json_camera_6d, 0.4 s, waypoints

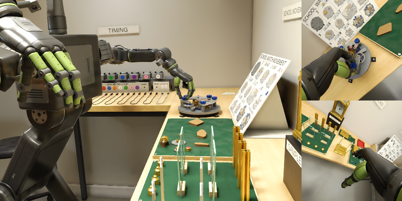R -174 -5 483, 5 98 22, 93 3 -36, 96, tips 15 -12 123, 21 106 124, 4 106 125, -13 107 122, -28 104 102. L 158 -20 1341, 5 98 21, -92 -4 38, 17, tips 15 -31 124, 24 -63 125, 6 -63 125, -9 -41 57, -21 -41 52. Base. Camera 344, -5 -98 -21
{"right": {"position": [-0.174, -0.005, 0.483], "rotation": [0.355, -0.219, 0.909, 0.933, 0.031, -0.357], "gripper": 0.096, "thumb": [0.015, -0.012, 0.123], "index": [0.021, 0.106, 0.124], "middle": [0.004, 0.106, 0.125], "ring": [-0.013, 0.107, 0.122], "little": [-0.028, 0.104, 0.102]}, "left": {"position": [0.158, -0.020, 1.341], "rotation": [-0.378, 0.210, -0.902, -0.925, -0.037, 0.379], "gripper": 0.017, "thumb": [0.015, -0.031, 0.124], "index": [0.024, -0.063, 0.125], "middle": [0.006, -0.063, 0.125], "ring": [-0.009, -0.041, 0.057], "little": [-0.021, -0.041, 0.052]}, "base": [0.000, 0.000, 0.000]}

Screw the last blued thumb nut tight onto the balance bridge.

{"right": {"position": [-0.174, -0.005, 0.483], "rotation": [0.355, -0.219, 0.909, 0.933, 0.031, -0.357], "gripper": 0.096, "thumb": [0.015, -0.012, 0.123], "index": [0.021, 0.106, 0.124], "middle": [0.004, 0.106, 0.125], "ring": [-0.013, 0.107, 0.122], "little": [-0.028, 0.104, 0.102]}, "left": {"position": [0.158, -0.020, 1.340], "rotation": [-0.854, 0.153, -0.497, -0.518, -0.158, 0.841], "gripper": 0.002, "thumb": [0.016, -0.040, 0.122], "index": [0.023, -0.057, 0.124], "middle": [0.006, -0.058, 0.123], "ring": [-0.010, -0.042, 0.057], "little": [-0.021, -0.041, 0.052]}, "base": [0.000, 0.000, 0.000]}
